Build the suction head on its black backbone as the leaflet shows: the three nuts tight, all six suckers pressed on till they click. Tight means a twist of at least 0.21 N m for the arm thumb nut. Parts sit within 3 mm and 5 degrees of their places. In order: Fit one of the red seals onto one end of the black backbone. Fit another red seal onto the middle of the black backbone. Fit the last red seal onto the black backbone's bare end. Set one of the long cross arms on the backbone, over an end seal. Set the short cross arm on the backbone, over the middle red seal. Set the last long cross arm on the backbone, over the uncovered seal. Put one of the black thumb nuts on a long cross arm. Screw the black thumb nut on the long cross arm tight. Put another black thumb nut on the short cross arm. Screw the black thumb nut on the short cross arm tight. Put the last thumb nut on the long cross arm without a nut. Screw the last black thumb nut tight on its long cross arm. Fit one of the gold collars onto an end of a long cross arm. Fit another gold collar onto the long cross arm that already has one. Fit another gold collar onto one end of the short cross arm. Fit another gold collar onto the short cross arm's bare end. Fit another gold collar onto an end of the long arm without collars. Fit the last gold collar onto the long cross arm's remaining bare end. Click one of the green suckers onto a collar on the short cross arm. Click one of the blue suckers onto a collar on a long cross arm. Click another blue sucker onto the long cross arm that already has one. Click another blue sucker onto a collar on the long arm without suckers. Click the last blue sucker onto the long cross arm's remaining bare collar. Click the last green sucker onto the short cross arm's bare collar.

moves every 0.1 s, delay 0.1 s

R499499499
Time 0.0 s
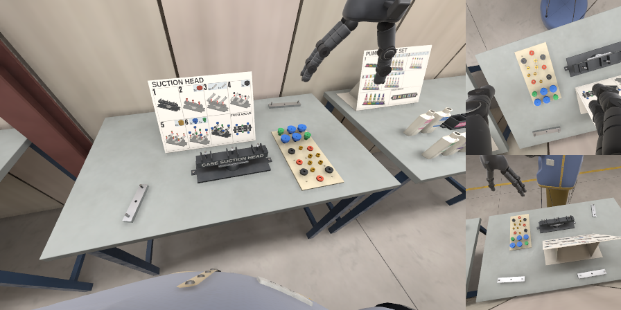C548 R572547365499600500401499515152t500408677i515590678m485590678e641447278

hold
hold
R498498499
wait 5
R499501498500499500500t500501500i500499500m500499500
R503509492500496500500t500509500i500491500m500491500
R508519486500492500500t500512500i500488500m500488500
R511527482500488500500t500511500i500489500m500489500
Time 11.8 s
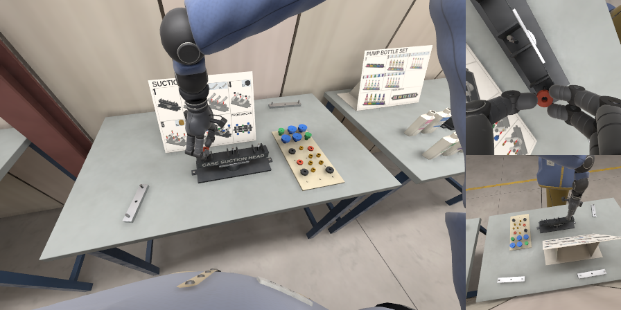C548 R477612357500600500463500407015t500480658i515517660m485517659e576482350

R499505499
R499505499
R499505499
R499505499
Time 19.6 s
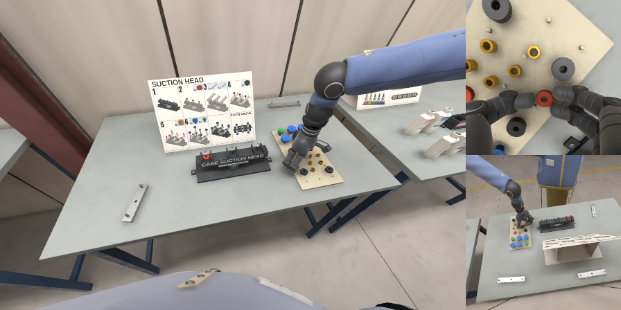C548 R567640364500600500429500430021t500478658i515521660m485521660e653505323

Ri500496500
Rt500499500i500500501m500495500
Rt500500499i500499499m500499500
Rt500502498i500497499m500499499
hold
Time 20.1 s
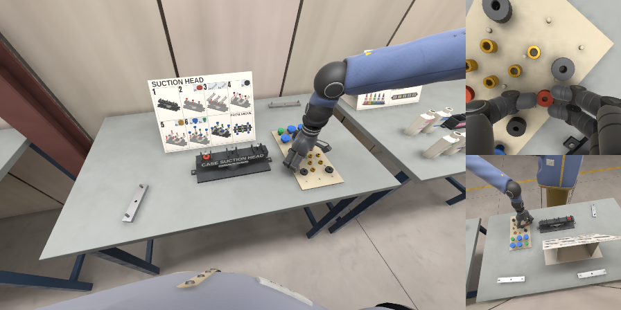C548 R567640364500600500429500430016t500479658i515519660m485517660e653505323

Rt500504499m500499500
Rt500503499
hold
Ri500497499
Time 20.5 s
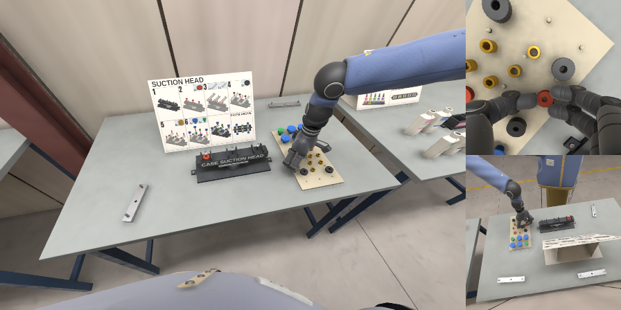C548 R567640364500600500429500430015t500480658i515518659m485518659e653505323

hold
R499497499
R499492499
R499485500
R497478500
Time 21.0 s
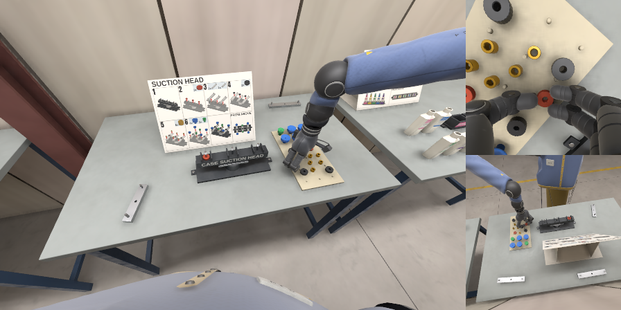C548 R567638364500600500429500430015t500481658i515518660m485518660e654503322

R493466499e499481492
R486457498e494474493
R473453499e484473500
R460457499e475474508
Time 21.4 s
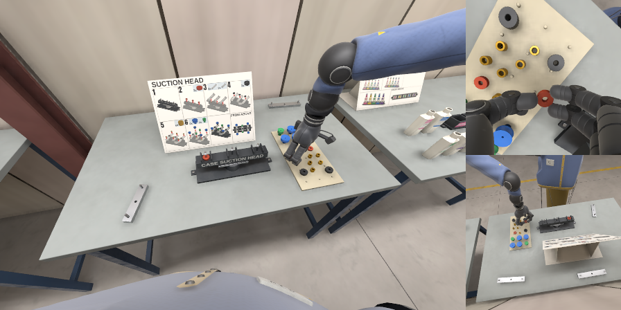C548 R563624364500600501429500430015t500481658i515518660m485518660e650494320

R450465499m500498499e466476516
R444473498e461480522
R440481498e458486526
R438486498e455490527
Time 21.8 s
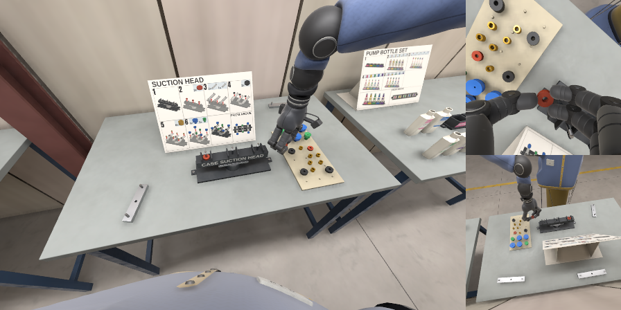C548 R542610363501600500429501429015t500481658i515518660m485517660e633484328

R438491497e453493527
R438493497e451496526
R440495498e453498524
R444499497e456501521
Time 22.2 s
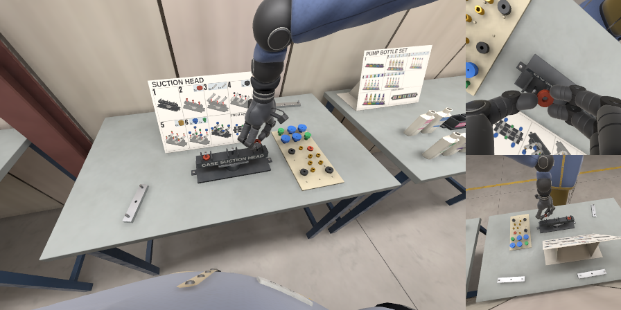C548 R517607362501600500429501429015t500481658i515518660m485517660e611480339

R457506498
R472511498
R487508499
hold
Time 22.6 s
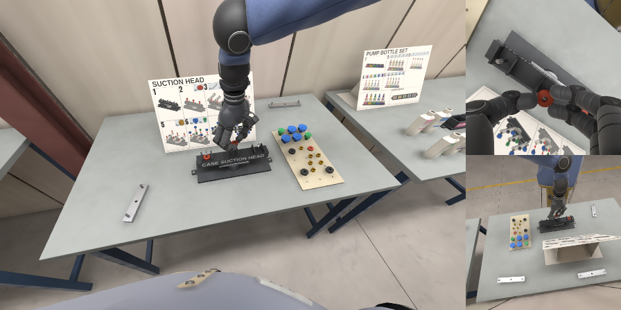C548 R501609362501600500429501430015t500481658i515518660m485517660e600482345

hold
R499499499
hold
hold
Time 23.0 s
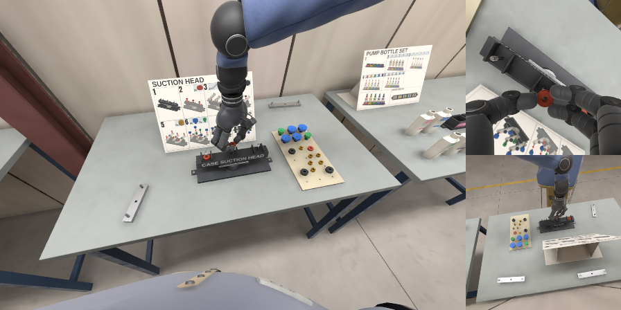C548 R501610362500600500429500429015t500481658i515518660m485517660e599483345

hold
R499500500
hold
hold
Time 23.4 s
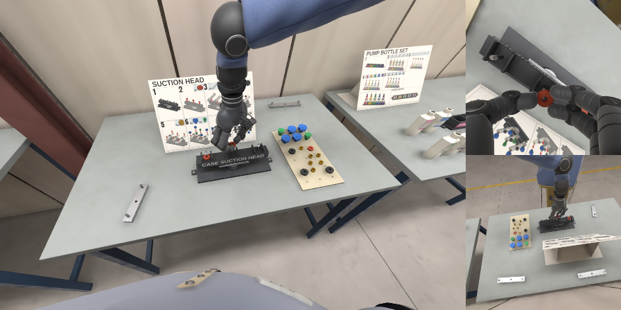C548 R501610362500600500429500429015t500481658i515518660m485517660e600483345

hold
R500500499
R500502499
R500504499
R499505499
R499505499
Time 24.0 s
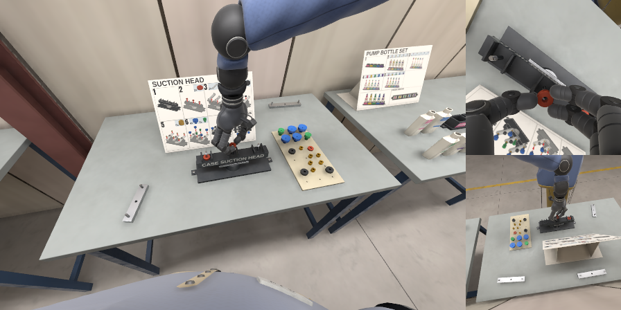C548 R501611362500600500429500429015t500481658i515518660m485517660e600484346

R499505499
R499505499
R499505499
R498505499
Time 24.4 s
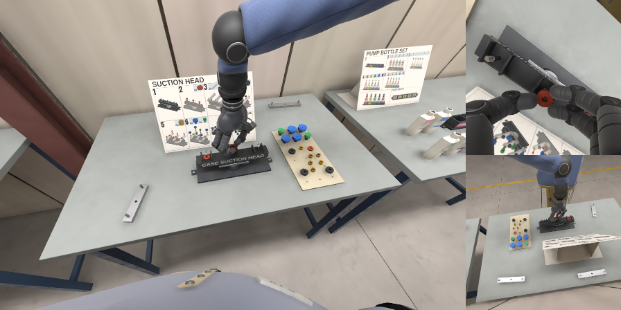C548 R501614362500600500429500429015t500481658i515518660m485517660e599486347

R498505499
R499505499
R499504499
R499503500
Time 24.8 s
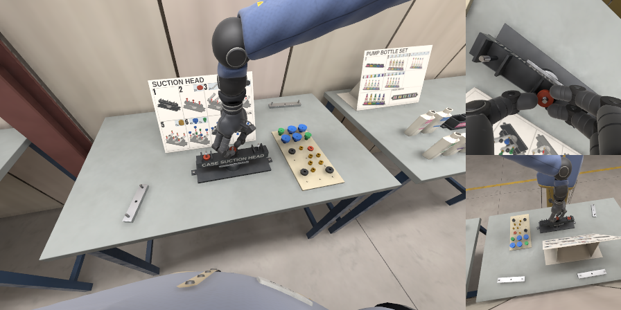C548 R501617362500600500429500429015t500481658i515518660m485517660e599488348

hold
Rt500502500m500497498
hold
hold
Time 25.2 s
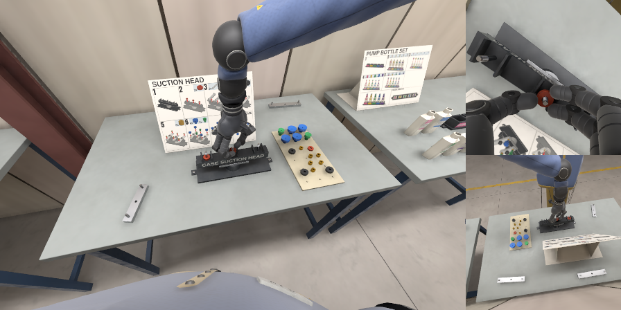C548 R501617362500600500429500429015t500480658i515518660m485517659e599488348

R499499499t500501500i500498500m500499500
Rt500500499i500501500m500500501
Rt500499499i500502500m500502500
Rt500497499i500503500m500503500
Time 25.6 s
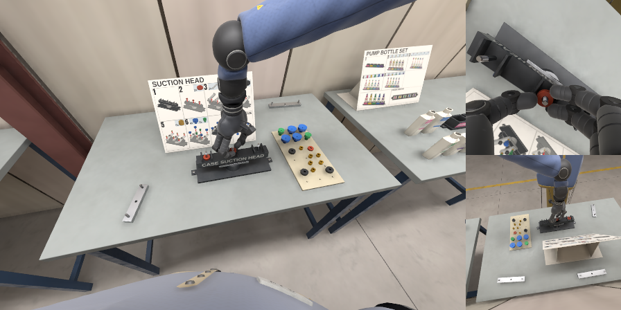C548 R501617362500600500429500429016t500480658i515519660m485518660e599488348

Ri500503500m500504500
hold
Rt500499501
Rt500499501i500501500m500501500
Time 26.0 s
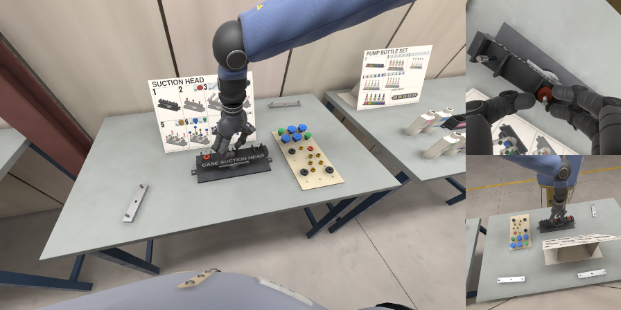C548 R501617362500600500429500429022t500477658i515522660m485521660e599488348

R499495499m500501500e502496498
R499488499e503492495
R502479500500495500500e507487491
R509472501500487500500e513483485
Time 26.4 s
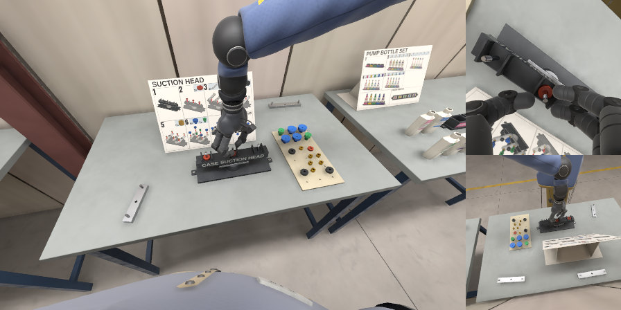C548 R502613362500600500431500428024t500476659i515522660m485522660e600484346

R520473504500478500500e521482481
R532481508500471500500e529487480
R538491510500467500500e532492481
R538499510499467499500e530497484
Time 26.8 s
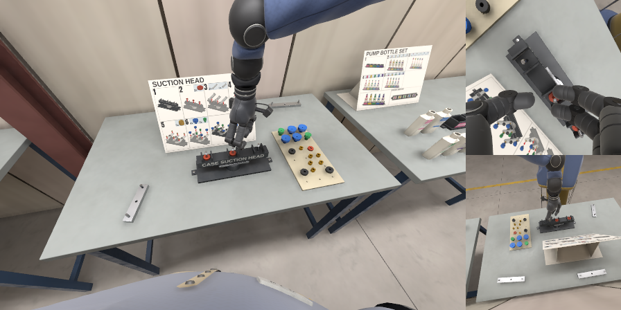C548 R514605365499600500464500407024t500476659i515522660m485522660e611478338

R536503509500466499500e526499486
R534504508500465499500e524499486
R532505507500466499500e522500487
R531506507500466499500e521502488
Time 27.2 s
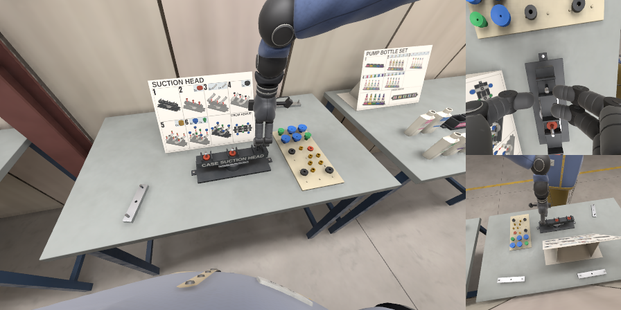C548 R529607369500600500513500401024t500476659i515522660m485522660e621477331

R530505507500466500500e520501488
R530506507500466500500e519501489
R530506507500466499500e517501490
R529507507500465499500e516502490
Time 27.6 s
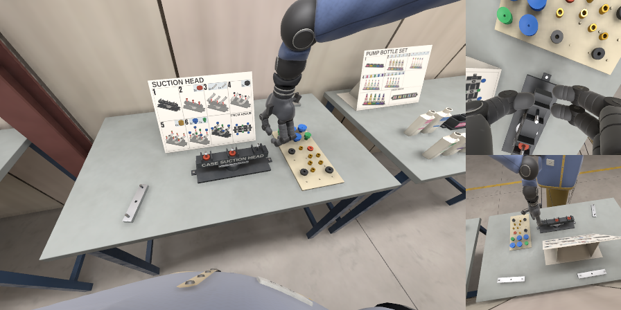C548 R542611373499600500559500419024t500476659i515522660m485522660e629477327

R528507507500465500500e516502489
R529506507500466500500
R530506506501466499500e522511491
R530506506501466499500e526520493
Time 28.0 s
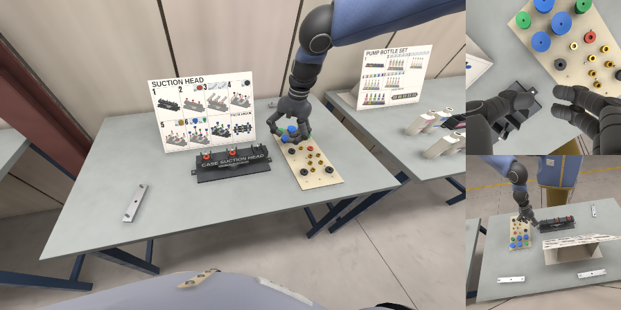C548 R555614376499600500591501458024t500476659i515522660m485522660e636479322

R531508507500465499500e525519493
R531508508500466500500e526523493
R532509508500466500500e524521492
R533510507500466499500e525524492
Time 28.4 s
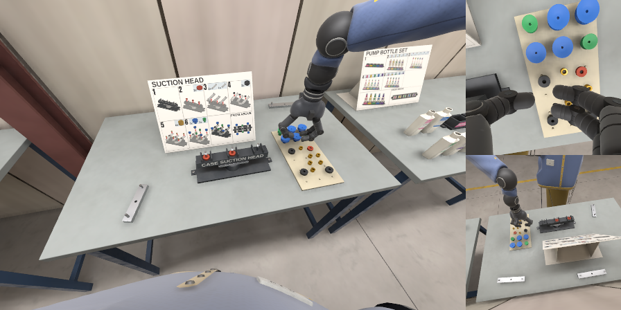C548 R568618380499600500600501507024t500476659i515522660m485522660e647487318

R534512508500465499500e524525493
R537516509500465499500
R534519508500469499500
R525522505500475500500
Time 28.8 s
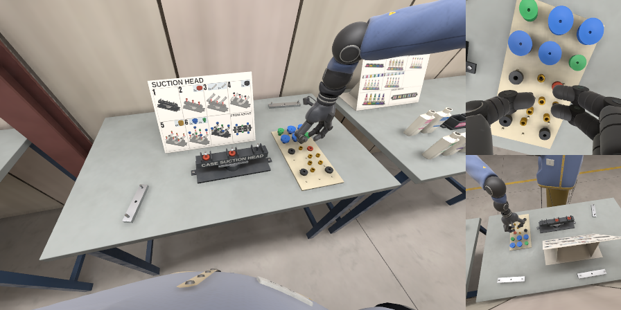C548 R583625384500600499584501554024t500476659i515522660m485522660e655495315

R514517503500483500500
R506508501
R500500500501498499500
hold
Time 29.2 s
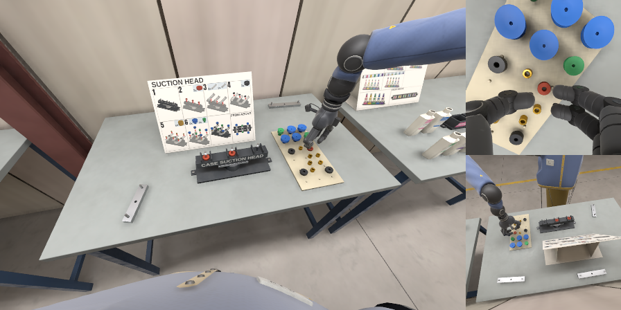C548 R587630385500600499575501566024t500476659i515522660m485522660e656497315

hold
hold
R498507499
R497515500
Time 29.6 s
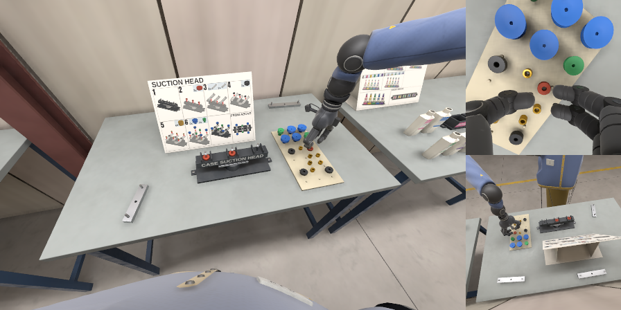C548 R587631385500600500575500566024t500476659i515522660m485522660e656498316

R498519500
R499517500
R499513498
R499508498
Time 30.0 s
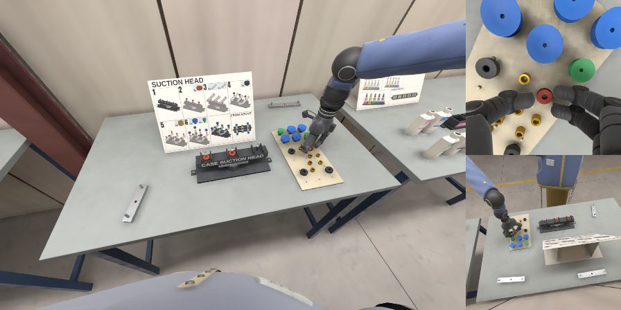C548 R587639385500600499575500566024t500476659i515522660m485522660e656502318

R499505499e500503501
R499503499
R499502499
hold
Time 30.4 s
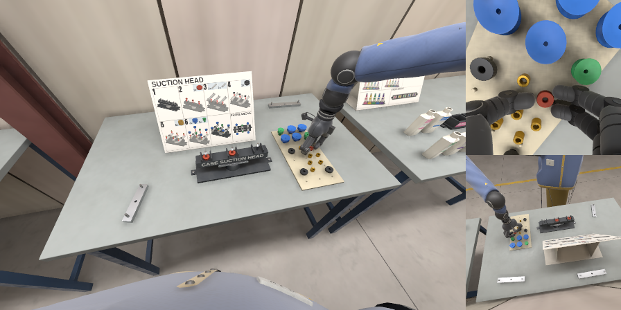C548 R587640385500600500575500566023t500477658i515522659m485522660e656502319

Rt500505501i500496501m500496501
hold
Ri500496501m500496501
Rt500498500i500496500m500499500
R499502499i500495500m500501500
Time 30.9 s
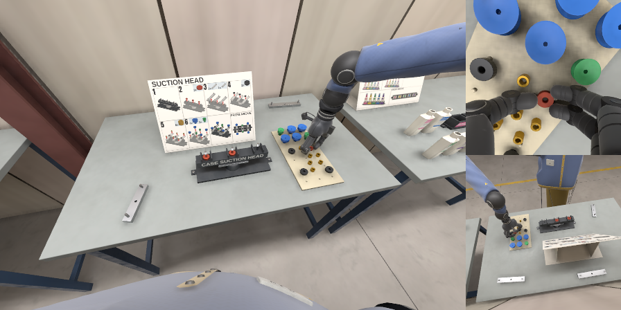C548 R587639385500600500575500566016t500480658i515519660m485519660e656502319

Rt500498500i500500501m500499500
Rt500501500i500501500m500499500
Rt500504499i500501500m500498500
Ri500499500
hold
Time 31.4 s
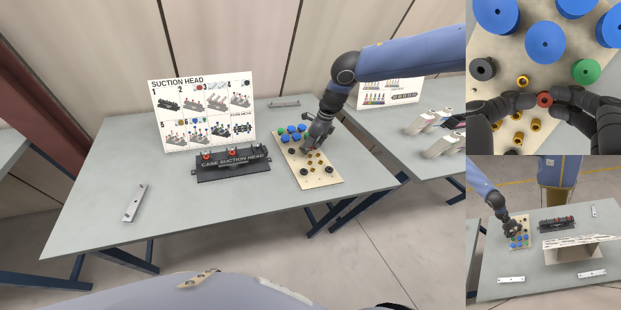C548 R587640385500600500575500566015t500480657i515517659m485519659e656502319

Rt500502500m500497500
hold
hold
R499497499
R498492499
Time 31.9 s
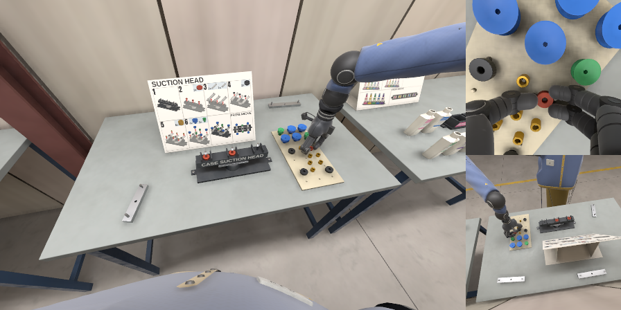C548 R587640385500600500575500566015t500481658i515517659m485518659e656502319

R497484498t500503499i500497499m500497499
R493477497
R479473493
R463470489
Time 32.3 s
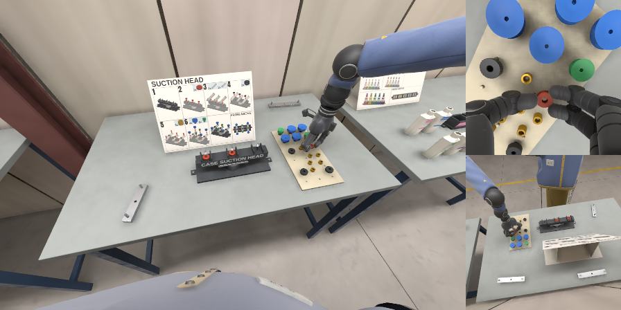C548 R585633384500600500575500566014t500481658i515517660m485518660e655498317

R450469487e479480511
R444471485e474479514
R442473483e473481515
R442473483e471483516
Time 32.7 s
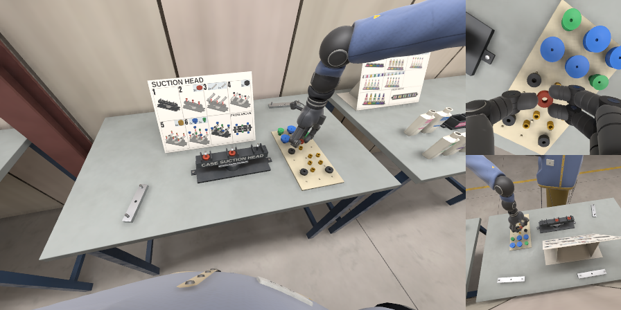C548 R565621379500600500575500566014t500481658i515517660m485518660e644489323

R442475483e469484516
R441476483e467485516
R442479483e466487516
R445483484e467489516
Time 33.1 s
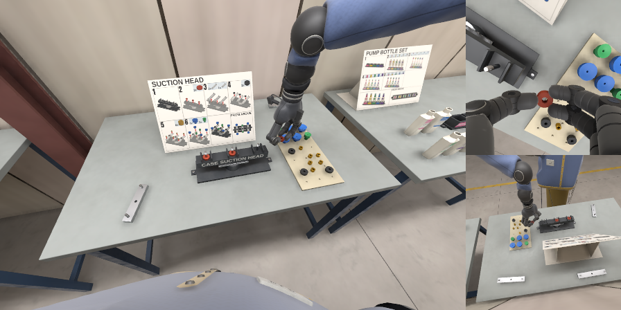C548 R541611371501600500575499566014t500481658i515517660m485518660e628481330

R457494487e473497516
R470503491e483504514
R486505495e494506508
R495502498500500501500e501504502
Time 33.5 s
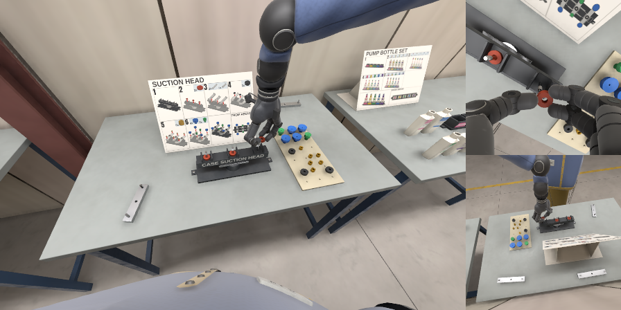C548 R525610366501600500575500566014t500481658i515517660m485518660e619480335

hold
hold
hold
hold
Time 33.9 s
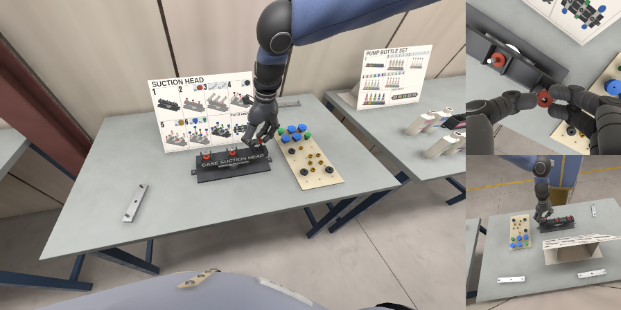C548 R525610366500600500575500566014t500481658i515517660m485518660e619480335

hold
R499500499
R498502499
R498502500
R498503500
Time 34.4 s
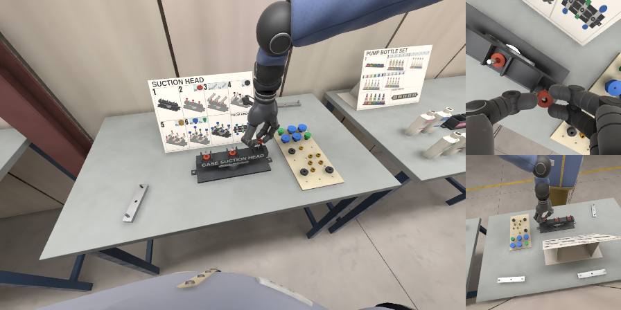C548 R525611366500600500575500566014t500481658i515517660m485518660e619481335

R499504499
R499505499
R499504499
R499504499
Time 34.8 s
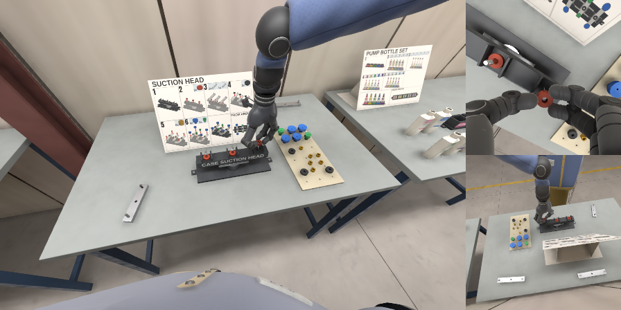C548 R525613366500600500575500566014t500481658i515517660m485518660e619482336

R499505499
R499505499
R499505499
R499505499
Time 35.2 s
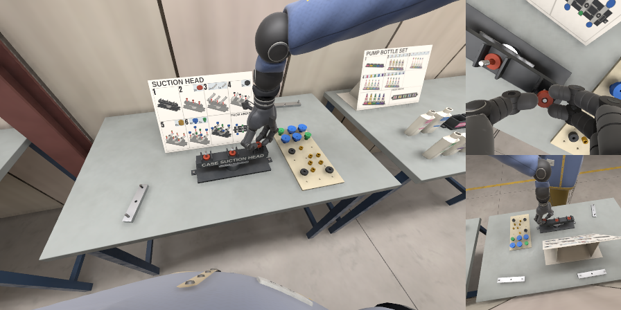C548 R525615366500600500575500566014t500481658i515517660m485518660e619484337

R499505499
R499503499
hold
hold
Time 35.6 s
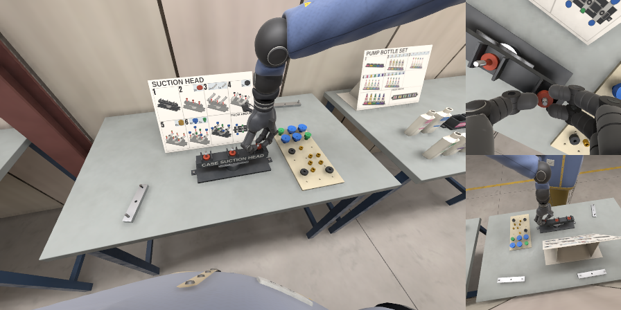C548 R525617366500600500575500566014t500481658i515517660m485518660e618485338

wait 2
Rt500502500i500498499
Rt500501500i500499500m500499500
Rt500499500i500501500m500501500
Rt500498500i500502500m500502500
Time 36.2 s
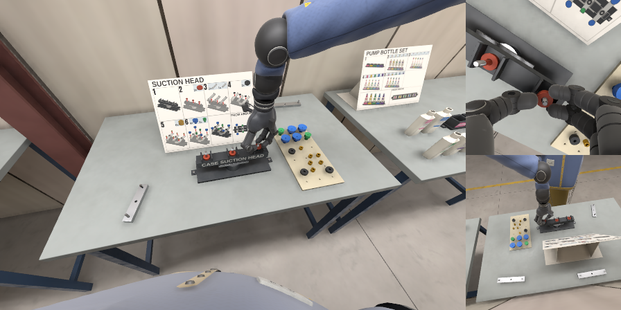C548 R525617366500600500575500566015t500480658i515517660m485518660e619485338

Rt500496500i500504500m500504500
hold
Ri500504500
hold
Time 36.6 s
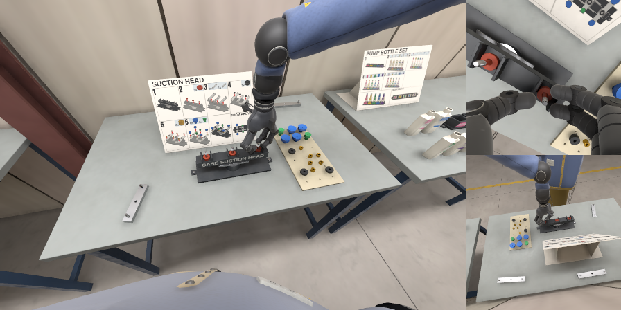C548 R525617366500600500575500566022t500477659i515520660m485522660e619485338

hold
hold
R498498500
R498492500
R500485500500501500500t500496500i500503500m500504500
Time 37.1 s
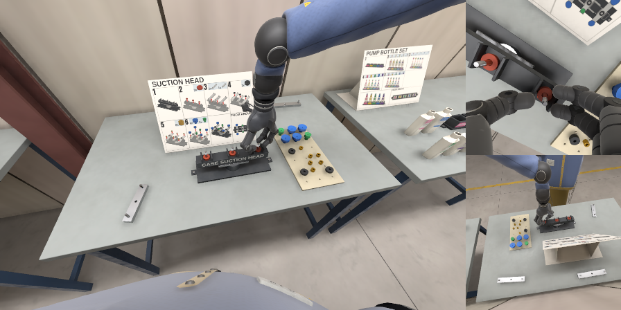C548 R524616367500600500575500566023t500476658i515522660m485522660e618485338

R505479506500505500500t500492501i500508500m500508500
R512477514500509500500t500493500i500507500
R523484527500515500500t500495500e515498490
R532494538500522500500e517505493
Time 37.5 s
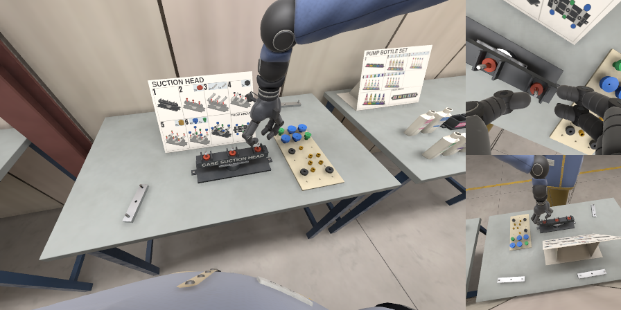C548 R530608373499600500583501555038t500469659i515529660m485529660e623482334

R537502544500527499500
R537506545500529499500
R536509544501531499500
R534509544501532499500
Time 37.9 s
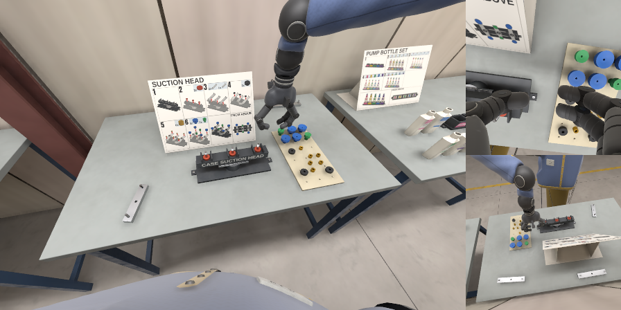C548 R546611392499600499599501517039t500468659i515530660m485530660e629488333

R530509545501533499500e503518508
R526509547502533499500e498518511
R522510548502534499500e493520515
R519510550501534499500
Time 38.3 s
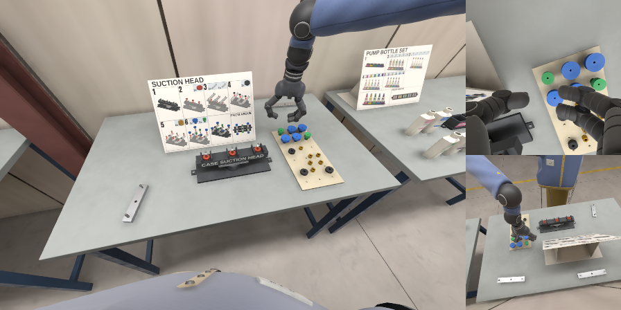C548 R557615412499600499595501469039t500468659i515530660m485530660e629495337

R515510551501533499500
R511509553502533499500
R507509554502533499500
R504509556501533499500
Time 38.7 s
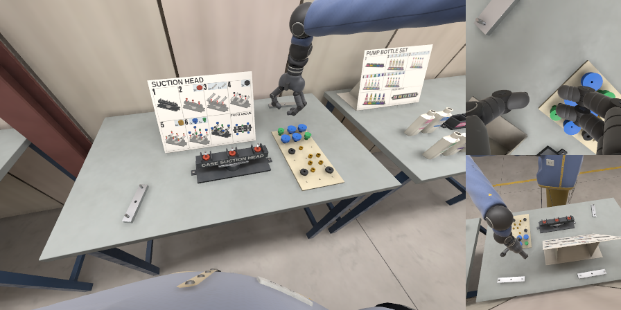C548 R563620434499600499569500428039t500468659i515530660m485530660e621505346

R502510558501532499500
R500511558502530498500
R499512554502526498500e445530529
R499513550502523499500e438525527
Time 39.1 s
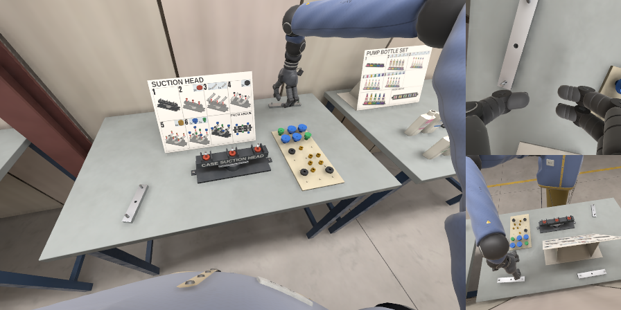C548 R565625458499600499533499405039t500468659i515530660m485530660e601516357

R498513541502518499500e442526522
R498512531502513499500e451529517
R498509517502508499500
R498503506
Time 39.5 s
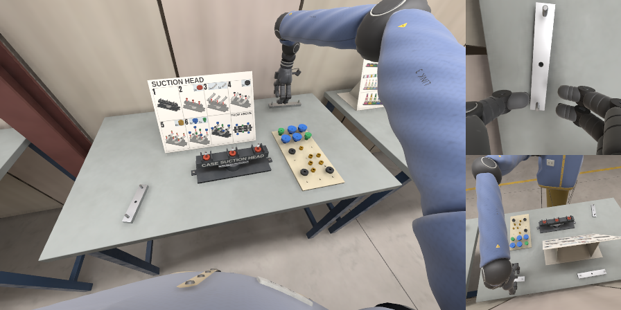C548 R565630472499600499512499401039t500468659i515530660m485530660e583525364

hold
hold
hold
hold
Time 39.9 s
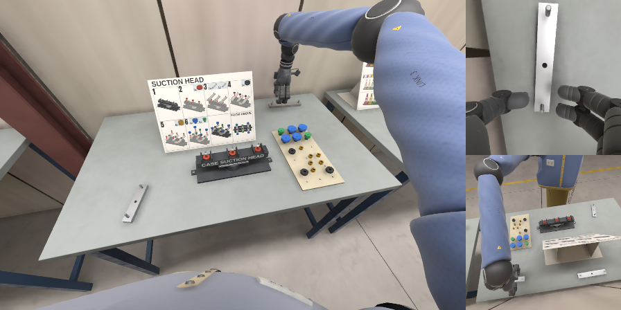C548 R565630473500600500512500401039t500468659i515530660m485530660e583525364

hold
R499499498
hold
hold
